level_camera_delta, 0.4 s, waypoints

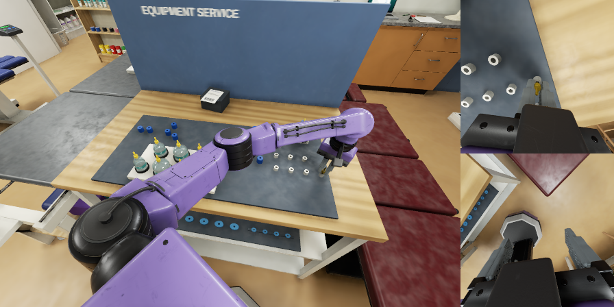R 456 358 -10, 0 100 0, 71 0 -71, 94. L 335 522 399, 0 100 1, 77 0 -64, 12. Base. Head 41 48. Camera 570, 0 74 67, 100 0 0

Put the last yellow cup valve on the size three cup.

R500500500 L449455496500500500497 B500500500
